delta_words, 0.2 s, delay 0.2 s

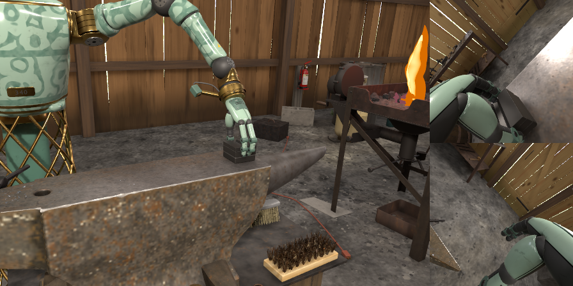R -564 96 472, 0 100 0, 48 0 -87, 81, tips 13 -10 103, 18 89 104, 3 90 105. L 62 265 791, 2 100 -4, -47 4 88, 51, tips 12 -6 105, 17 -70 106, 3 -70 106. Camera 1113, 1 31 95, 100 -3 0

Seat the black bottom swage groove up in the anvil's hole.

R right 0 L up 21 tipaway 0 open 13t501509499i500491500m500491500
